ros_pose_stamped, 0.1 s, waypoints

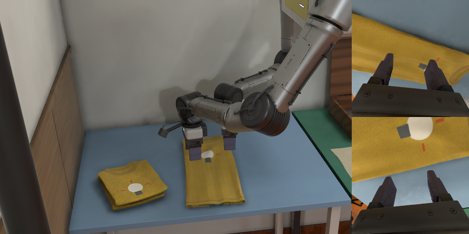R 286 -38 90, 0 0 -100, -14 -99 0, 64. L 417 5 91, 0 1 -100, 7 -100 -1, 64. Base. Camera 544 1344 907, -5 -89 -45, -99 9 -7
right_pose: {position: {x: 0.2862, y: -0.0376, z: 0.0895}, orientation: {x: 0.997, y: -0.072, z: -0.001, w: 0.000}}
right_gripper: {position: 0.0636}
left_pose: {position: {x: 0.4171, y: 0.0053, z: 0.0910}, orientation: {x: -0.999, y: -0.033, z: -0.001, w: 0.003}}
left_gripper: {position: 0.0637}
base: {forward: 0.0000, left: 0.0000, turn_left: 0.000}

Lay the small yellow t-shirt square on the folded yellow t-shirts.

right_pose: {position: {x: 0.2902, y: -0.0159, z: 0.0715}, orientation: {x: 1.000, y: -0.027, z: -0.001, w: 0.001}}
left_pose: {position: {x: 0.4227, y: -0.0213, z: 0.0730}, orientation: {x: -1.000, y: 0.023, z: -0.001, w: -0.001}}
base: {forward: 0.0002, left: 0.0000, turn_left: 0.000}
